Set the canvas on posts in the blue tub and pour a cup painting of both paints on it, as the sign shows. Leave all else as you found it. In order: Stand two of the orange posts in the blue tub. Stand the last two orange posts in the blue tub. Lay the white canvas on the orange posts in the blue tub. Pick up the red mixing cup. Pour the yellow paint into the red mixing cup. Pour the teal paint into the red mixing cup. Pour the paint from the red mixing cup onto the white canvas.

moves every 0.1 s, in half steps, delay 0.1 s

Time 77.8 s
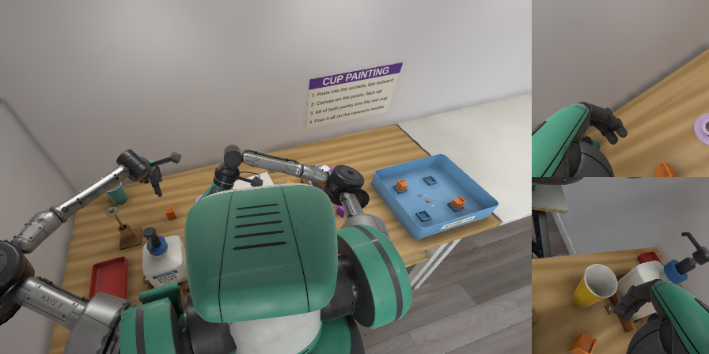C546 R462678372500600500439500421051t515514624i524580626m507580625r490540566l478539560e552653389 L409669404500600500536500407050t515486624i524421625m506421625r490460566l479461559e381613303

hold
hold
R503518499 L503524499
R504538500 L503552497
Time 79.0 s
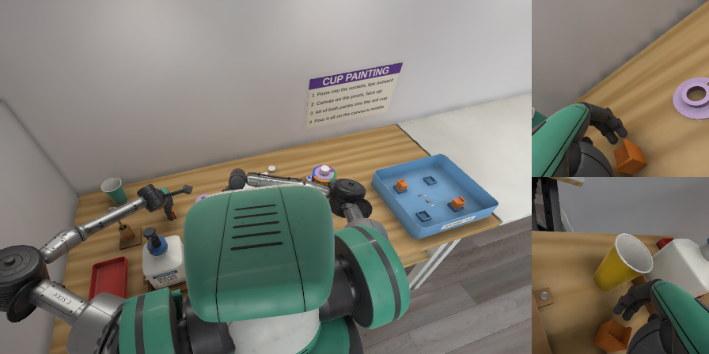C546 R464702372500600500439500421051t515514624i524580626m507580625r490540566l478539560e557664386 L410702403500600499537499407050t515486624i524421625m506421625r490460566l479461559e379627309

hold
R500500500
hold
hold
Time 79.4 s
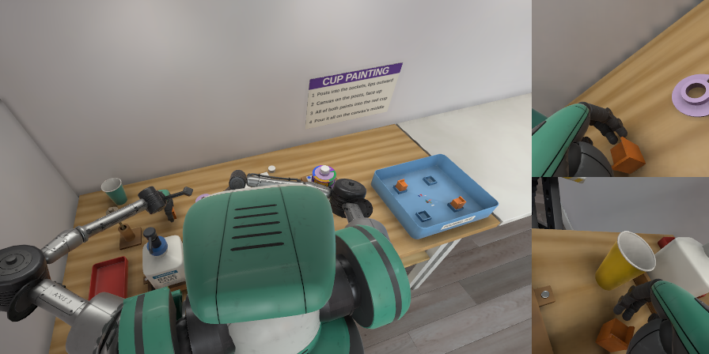C546 R464703372500600500439501421051t515514624i524580626m507580625r490540566l478539560e557664386 L410703403500600500536500407050t515486624i524421625m506421625r490460566l479461559e379627309

L500498500
R498498499
L499498502
R500500500
hold
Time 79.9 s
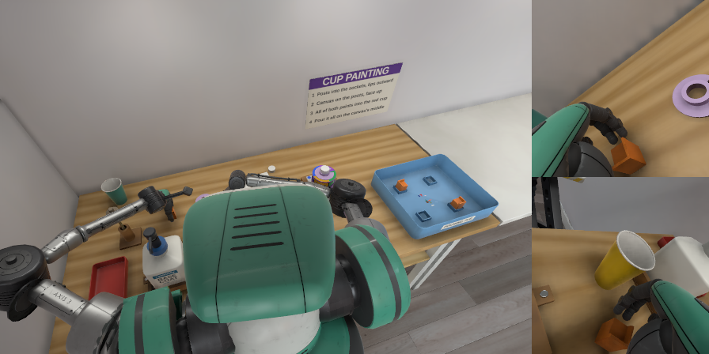C546 R463703372500600500439501421051t515514624i524580626m507580625r490540566l478539560e557664386 L410702403500600500537500407050t515486624i524421625m506421625r490460566l479461559e379627309

hold
Rt500506500i500494500m499495500 Lt500494500i500505500m500505500
Rt500511500i500488500m499489500 Lt500489500i500511500m500510500
Rt500512500i500487500m500488500 Lt500488500i500512500m500511500
Rt500510500i500493499m500490500 Lt500493500i500507500
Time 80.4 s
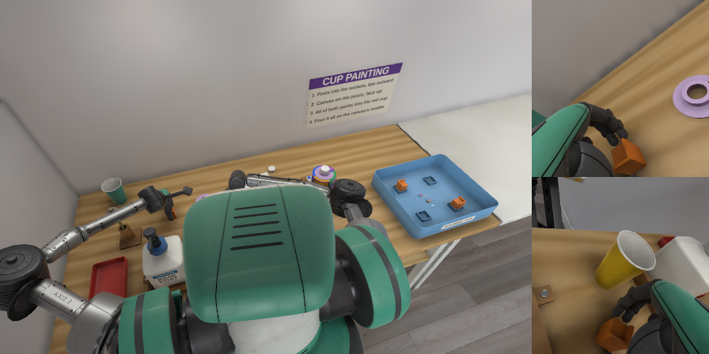C546 R463703372500600500439501421035t515522624i524571626m506572625r490540566l478539560e557664386 L410703403500600500537500407035t515478624i524428625m506428625r490460566l479461559e379627309

Rt500503500i500495499m500495500 Li499501500m500501500r500500499
Rt500499500i500498500m500500499 Lt500493498i499503499m500503499r500500497l500499498
Rt500505498i500496499m500499499r500500499l501500499 Lt501488497i499505499m500505499l501500497
Rt501511497i499495499m500497499r500500497l501500497 Lr500500497l501499497
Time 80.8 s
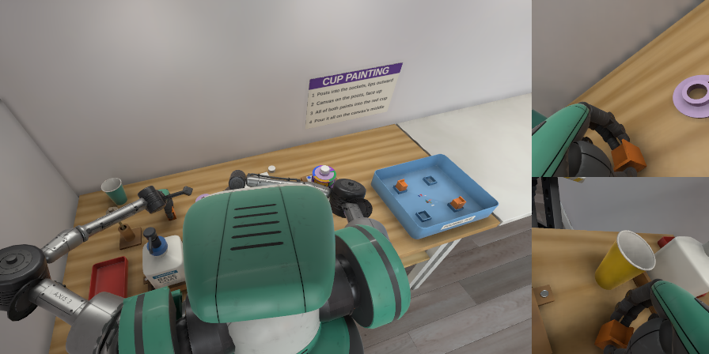C546 R463703372500600500439500421027t515525625i524566625m506567625r490540566l478539560e557664386 L410703403500600500537500407026t515473624i523432625m506432625r490460565l479461559e379627309

Rt501513497i499494499m500495499 Li500506499m500506498r500500497l501499497
Rm500494498r500500497l501500497 Lr500500497
R500486500i499492498m500493498r500500497 L501486498t501490498i499506499m500506498r500500497l500500498
R500462500r500500497l500500498 L500460500r500500497l500500498
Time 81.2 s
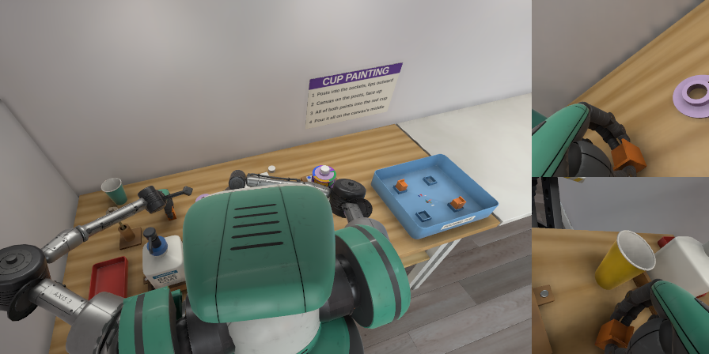C546 R463703372500600500439500421024t515527624i524566626m506567625r490540563l479539556e557664386 L410703403500600500537500407024t515472624i524433625m506433625r490460561l479460555e379627309

R513442510499504502500r500500497l500500498 L498432504504500502500
R536432527500508500500 L497410507507500503500t501489497r500499498l500499498
R555436547500514500500t502512497r500501497l500501498 L497400516514500504500
R567450560500518500500 L496400522517500506500
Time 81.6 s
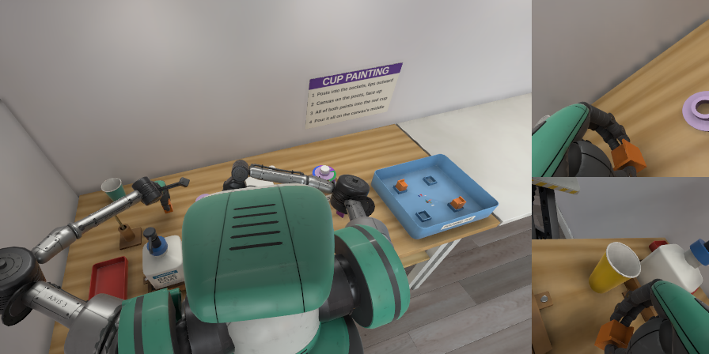C546 R468690377500600501436500423024t515527624i524565626m507566625r490540560l479539554e563659387 L409686405499600504536505407024t515472624i523434625m506434625r491459558l479459552e379623305

R573460566498520499500e568476491 L492414523517500506500r499499499l500499499e502478490
R573462566498520499500m499495498r500501498l500501499e567474489 L492432518514500504500
R574462565500518500500 L497456512510500502500
R576462566500518500500 Lr500498499
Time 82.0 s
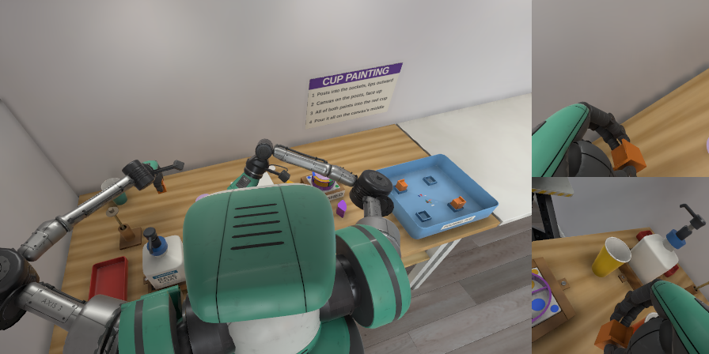C546 R484681391500600500425500434024t515527624i524565626m506566625r490541557l478541552e577654385 L408669410495599516536516408024t515472624i523434625m506433625r490459557l478458551e379619303

R575462567500520500500r499502499l500501499 L500496500
R573464566500520500500
R573462566500520500500
R575462567501520498500e533474486
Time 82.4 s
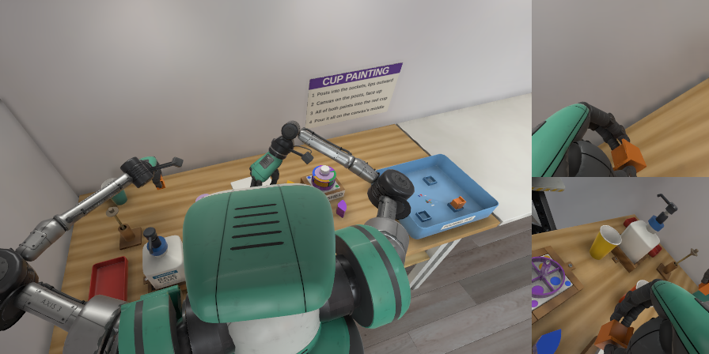C546 R501673405499600500416499445024t515527624i524565626m506566625r490543556l478542551e587650381 L408668410495598517536517408024t515472624i523434625m506433625r490457556l478458551e379619303

R576462566501520498500
R574462565500520500500
R572464564498518499500
R570464563501518498500
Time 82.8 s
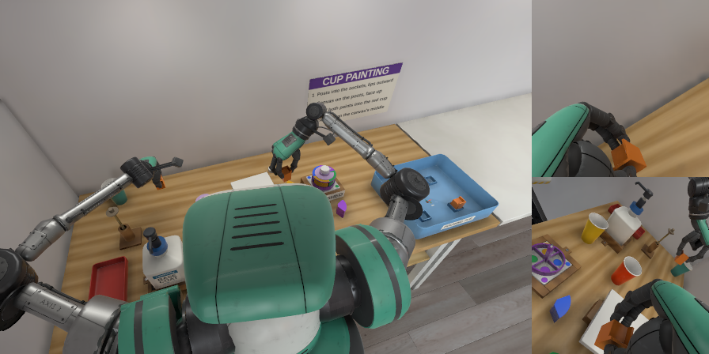C546 R515666418499600500410499457024t515527624i524565626m506566625r490543556l478542551e592647379 L408668410495598517536518408024t515472624i523434625m506433625r490457556l478458551e379619303

R563468555501516498500
R549476542501512498500t500512497
R528484526500508500500
R511492509
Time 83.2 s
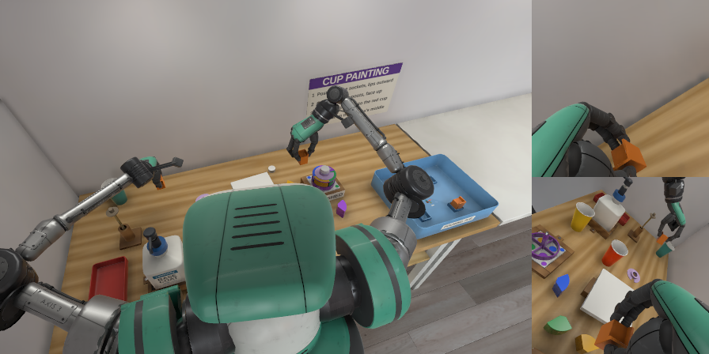C546 R530659431500600500405500469024t515527624i524565626m506566625r490543556l478542551e592643379 L408668410495598517536517408024t515472624i523434625m506433625r490457556l478458551e379619303

hold
hold
hold
B500499500
B499495500
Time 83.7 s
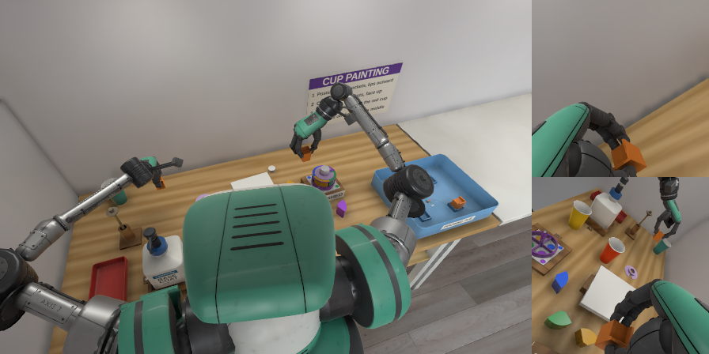C546 R530659431500600500405500470024t515527624i524565626m506566625r490543556l478542551e592643379 L408669410495598517536517408024t515472624i523434625m506433625r490457556l478458551e379619303

R500500500 B497489500
B496483500
B495477500
B494472500
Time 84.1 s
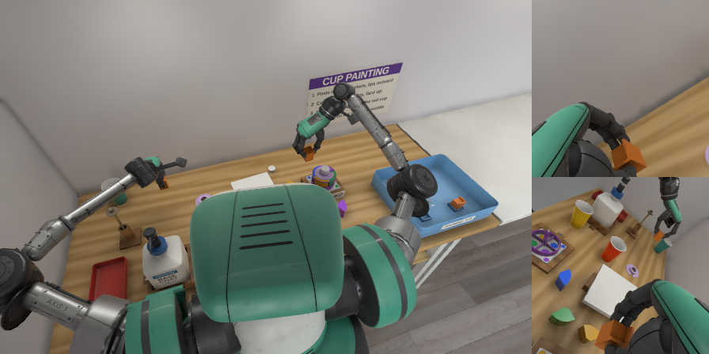C546 R534659432500600500405500470024t515527624i524565626m506566625r490543556l478542551e597643379 L412669411495598517536517408024t515472624i523434625m506434625r490457556l478458551e383619304

B492467500
B491462500
B490458500
Lt500490497i500506498 B489455500
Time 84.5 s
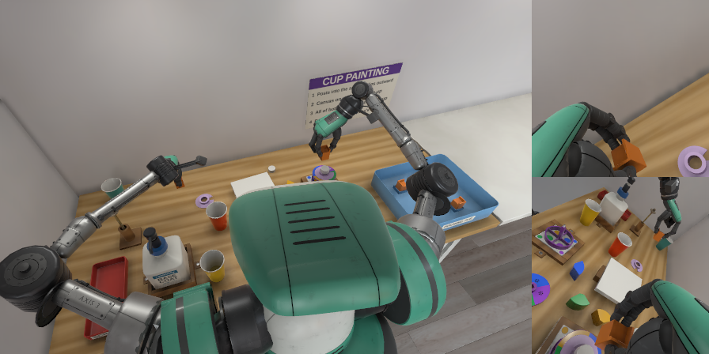C546 R549659433500600500405500470024t515527624i524565626m506566625r490543556l478542551e611643380 L426669412495598517536517408024t515472624i523434625m506433625r490457556l478458551e398619305

B489451500
B488448500
B487446500
B487444500
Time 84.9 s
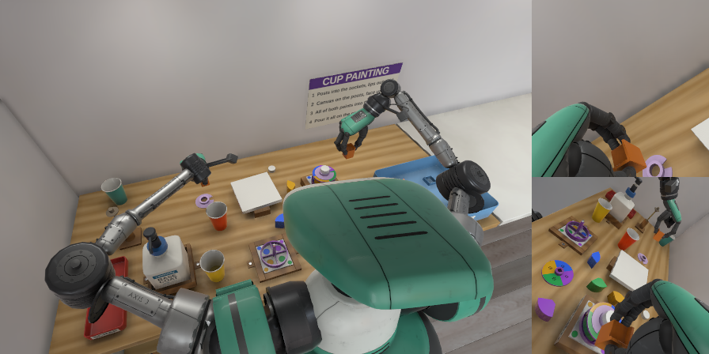C546 R570659435500600500405500470024t515527624i524565626m506566625r490543556l478542551e633643382 L448669414495598517536517408024t515473624i524434625m506434625r490457556l478458551e420619307

B487442500
B487442500
B487442500
B487443500
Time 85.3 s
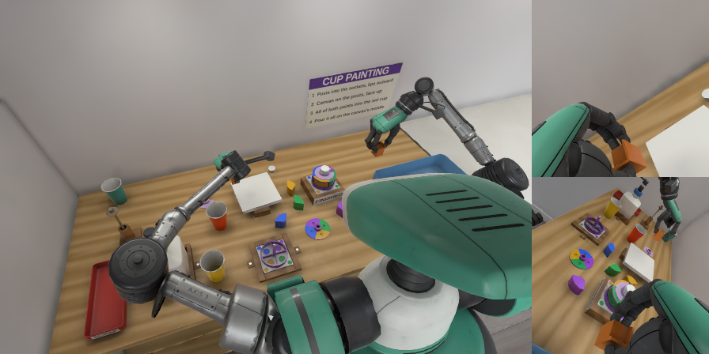C546 R596659437500600500405500470024t515527624i524565626m506566625r490543556l478542551e658643384 L474668416495598517536517408024t515473624i524434625m506434625r490457556l478458551e445619309

B487444500
B487445500
Rt501512497i499494498m500494497 B487447500
B488451500
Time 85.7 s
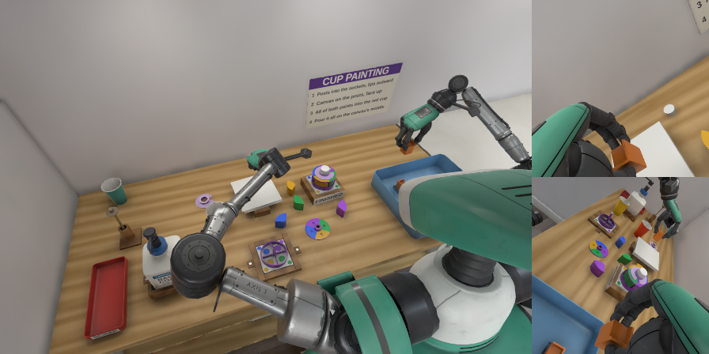C546 R622659439500600500405500470024t515527624i524565626m506566625r490543556l478542551e684643386 L499668418495598517536517408024t515473624i524434625m506434625r490457556l478458551e470619311

B490454500
B491458500
B491462500
B492467500
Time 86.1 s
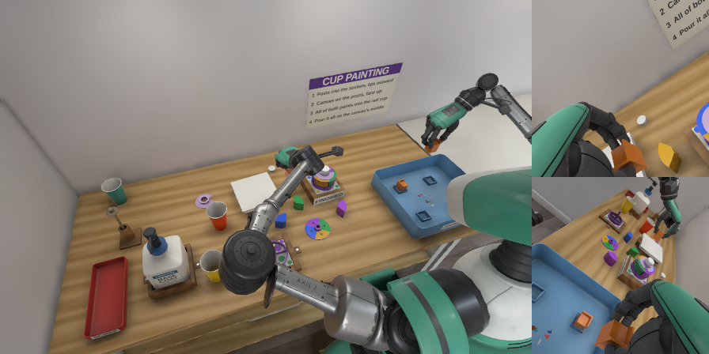C546 R645659441500600500405500470024t515527624i523565625m506566624r490543556l478542551e709643388 L523668420495598517536517408024t515473624i524434625m506434625r490457556l478458551e495619313

Lt502489498i499505499 B493472500
B495477500
B496482500
B497488500
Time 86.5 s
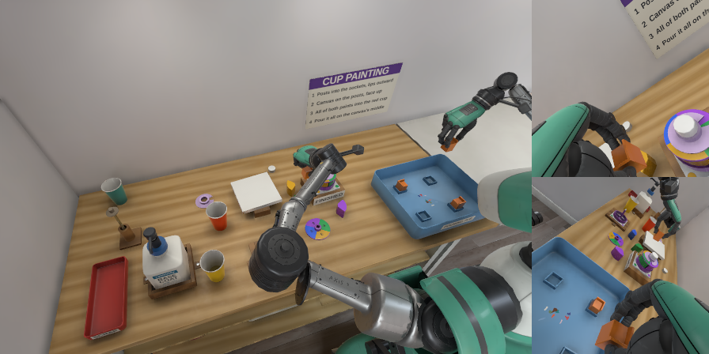C546 R656659441500600500405499470024t515527624i523565625m506566624r490543556l478542551e718643389 L534668420495598517536518408024t516472624i524434625m506434625r490457556l478458551e504619314

B499494500
hold
hold
hold
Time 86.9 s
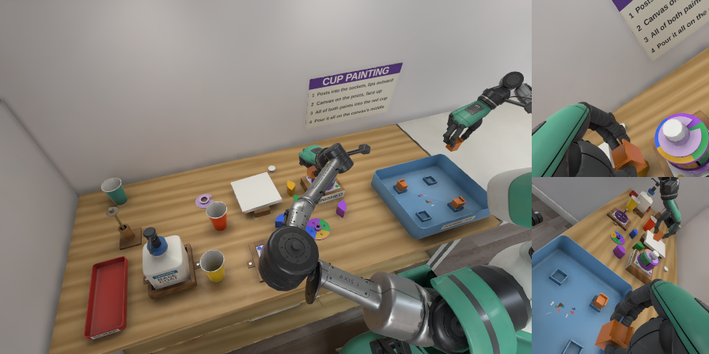C546 R659659442500600500405500470024t515527624i523565625m506566624r490543556l478542551e721643389 L537668421495598517536518408024t516472624i524434625m506434625r490457556l478458551e508619314

hold
hold
hold
hold
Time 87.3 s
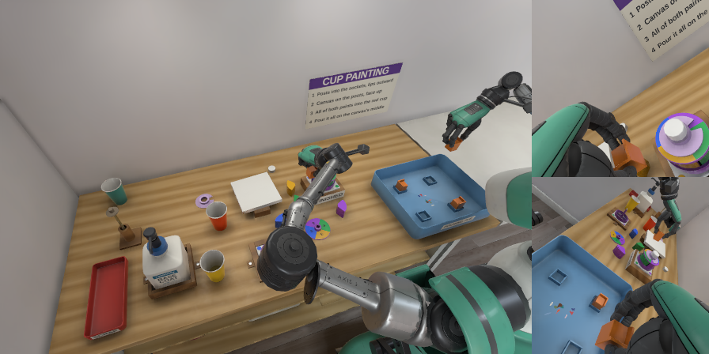C546 R659659442500600500405500470024t515527624i523565625m506566624r490543556l478542551e721643389 L537668421495598517536517408024t516472624i524434625m506434625r490457556l478458551e508619314

R500502500
R500520500
R498540499
R497564501
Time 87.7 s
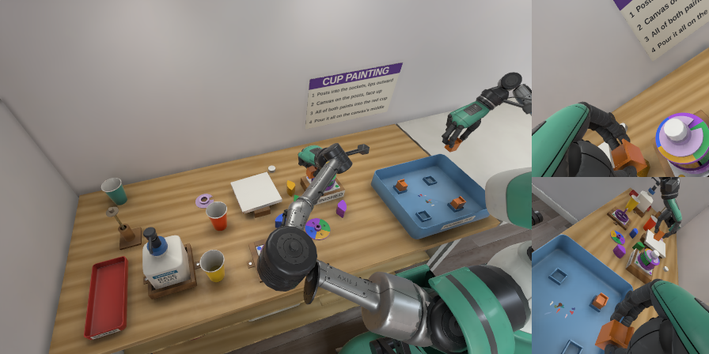C546 R659660442500600500405500470024t515527624i523565625m506566624r490543556l478542551e721644389 L537669421495598517536517408024t516472624i524434625m506434625r490457556l478458551e508619314

R497578501
R497586501
R497588501
R498588499e509522489
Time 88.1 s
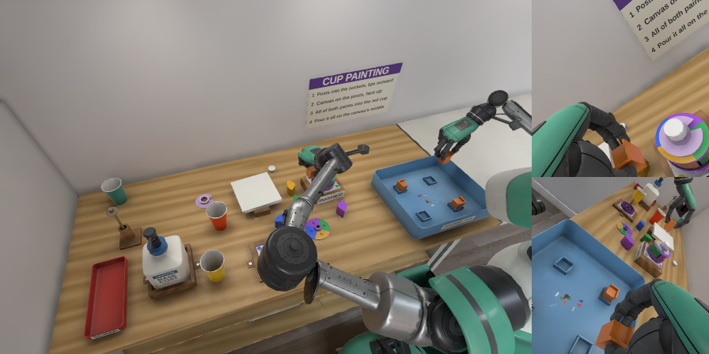C546 R658677442500600500405500470024t515527624i523565625m506566624r490543556l478542551e724650387 L537669421495598517536517408024t516472624i524434625m506434625r490457556l478458551e508619314

R500580500
R500562500
R500544500
R500522500 Lt500489497
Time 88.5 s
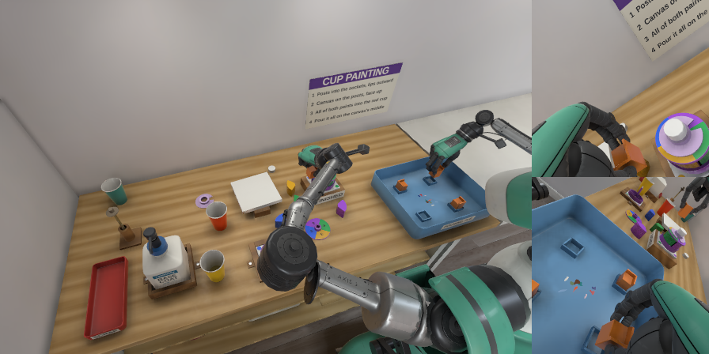C546 R658695442500600499405500470024t515527624i523565625m506566624r490543556l478542551e725655385 L537669421495598517536517408024t516472624i524434625m506434625r490457556l478458551e508619314

R500506500
hold
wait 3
R503498499
hold
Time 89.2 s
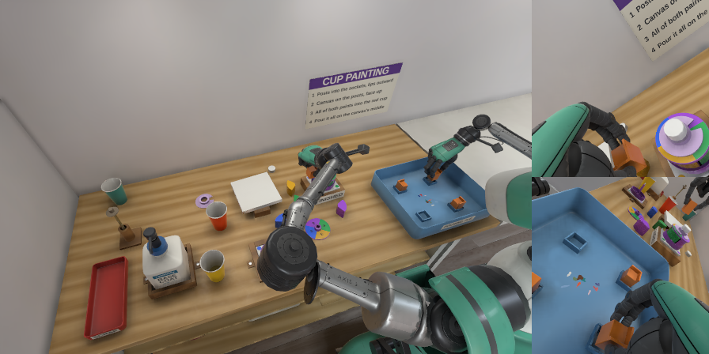C546 R658697442500600500405500470024t515527624i523565625m506566624r490543556l478542551e725655385 L537669421495598517536517408024t515472624i524434625m506434625r490457556l478458551e508619314

hold
hold
R498502499501502498500
R495504502499508497500
R495508502498510499500
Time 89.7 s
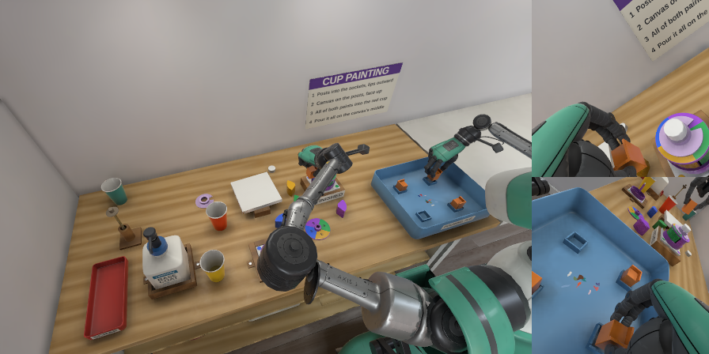C546 R658697442501600500404501471024t515527624i523565625m506566624r490543556l478542551e725655385 L537669421495598517536517408024t515472624i524434625m506434625r490457556l478458551e508619314

R497510501
R500510500
R500510500
R500510500
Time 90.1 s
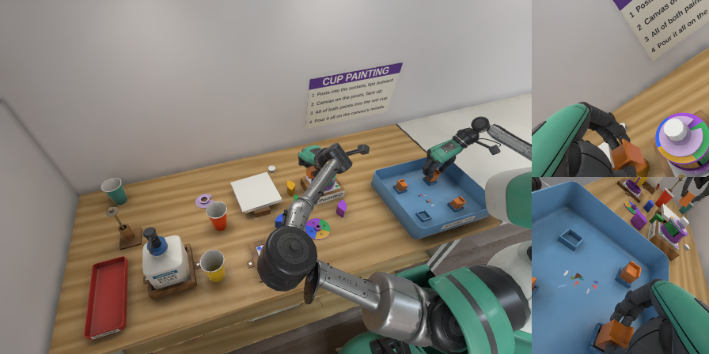C546 R657699442501600499403500475024t515527624i523565625m506566624r490543556l478542551e725656384 L537668421495598517536517408024t515472624i524434625m506434625r490457556l478458551e508619314

R500510500
R500510500
R500510500
R501510498
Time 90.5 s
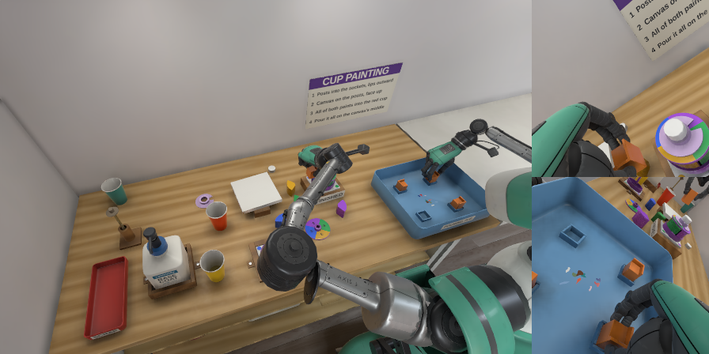C546 R657701443501600499403500474024t515527624i523565625m506566624r490543556l478542551e725657384 L537669421495598517536517408024t515472624i524434625m506434625r490457556l478458551e508619314

R501506498
hold
R500504500
hold
Rt501510498i500495499m500495499 L503500499500502500500
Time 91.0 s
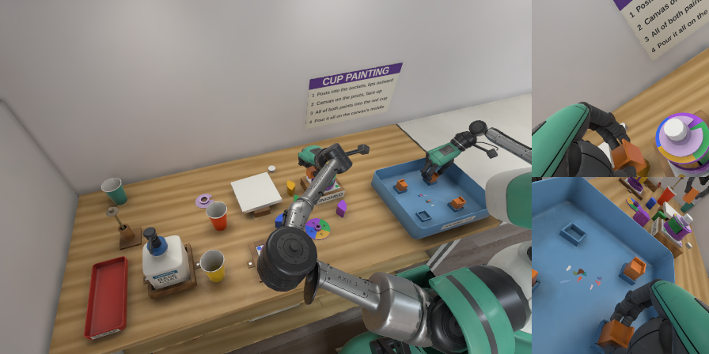C546 R657703443501600499403500474024t515527624i523565625m506566624r490543556l478542551e725657384 L537668421495598517536517408024t515472624i524434625m506434625r490457556l478458551e508619314

R501502498t501504500i500498500m500498500 L524502496499510502500
Rt500499500i500501500m500501500 L548504491497522501500
R500500500t500499500 L575504486497534503500
Rt500499500i500502500m500502500 L594506482495544502500e505492509
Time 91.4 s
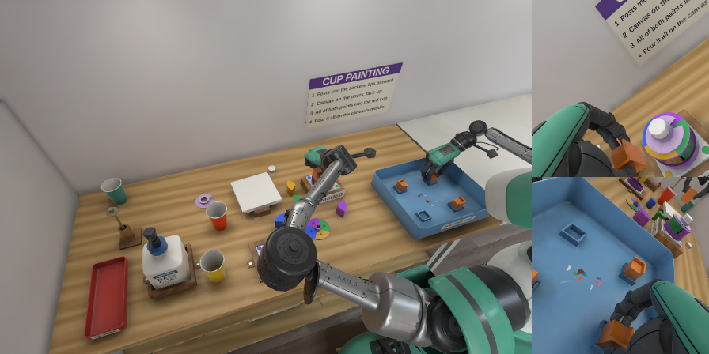C546 R657703442501600499403500474027t514525624i524566625m506567624r490543556l478542551e725657384 L546669419496599516521516404024t515472624i524434625m506434625r490457556l478458551e508620314

R501496498t500498500i500503500m500503500 L603508481495548502500e508492517
R501494498t500495500i500506500m500505500r500500501l500500501 L606508480495548502500e510490522
R500486500t500490500i500511500m500511501r500498504l501498503 L607510479495548502500e512492527
R500474500i500510500r500499503l501497504 L606508480495550502500e517488534
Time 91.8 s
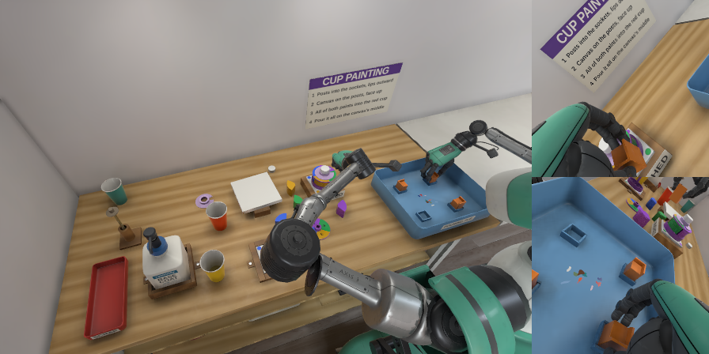C546 R657702442501600499403500474035t514521624i524571625m506571624r490543556l478542551e725657384 L566671415499599513490513401024t515472624i524434625m506434625r490457556l478458551e509618317

R501462498r500498506l500499503 L606510480495550502500e519492540
R500450500r500500504l500500502 L606508480497548503500e522492543
R500452500t501499500r500500504l500500502 L606508480495548502500e529492551
R500462500r500500502 L606508480495550502500e534496555
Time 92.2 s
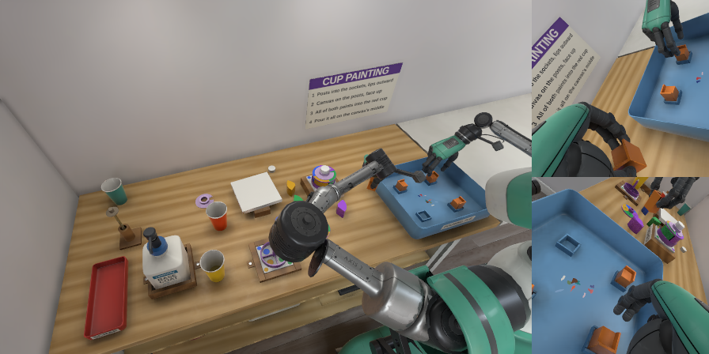C546 R657693442501600499403500474050t514514624i524579625m506579625r490541562l478540555e725655385 L589673410500600509454509411024t515472624i524434625m506434625r490457556l478458551e514616326

R500480500r500500502l500500502 L606508480495550502500e538498557
R500494500r500500502l501500502 L606510480495548502500
L606508480495548502500
Rr500499501l501500501 L604510480495548502500
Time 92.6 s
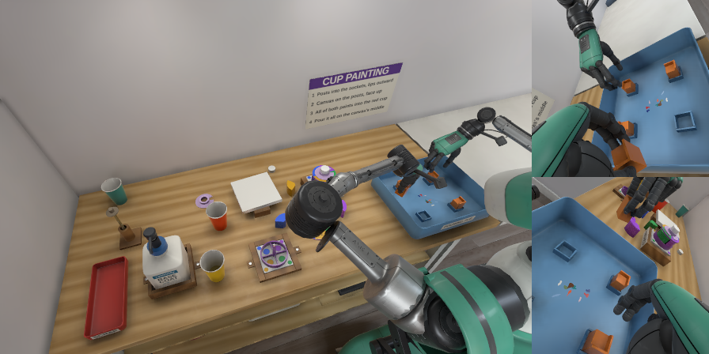C546 R657689443501600499403500474050t515514624i524579625m506579625r490541565l478540558e725654385 L613675405501600505425504434024t515472624i524434625m506434625r490457556l478458551e522615339

Rl500500501 L601516481495548502500e560524565
L596528482495546502500e561526559
Rl500499501 L566556486497534501500
L529582494500520500500
